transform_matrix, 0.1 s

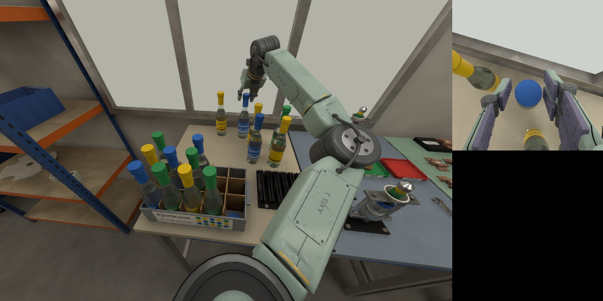R 933 -9 225, 55 17 -82, 30 -95 0, 46. Base. Head 6 42. Camera 239 9 508, 74 8 -67, 11 -99 0
matrix: 0.780 0.299 0.549 0.933 0.245 -0.954 0.171 -0.009 0.575 0.001 -0.818 0.225; gripper: 0.046
base: 0.000 0.000 0.000
head: 0.106 0.735

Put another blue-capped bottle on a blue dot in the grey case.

matrix: 0.781 0.299 0.548 0.933 0.245 -0.954 0.172 -0.009 0.574 0.000 -0.819 0.219
head: 0.104 0.734
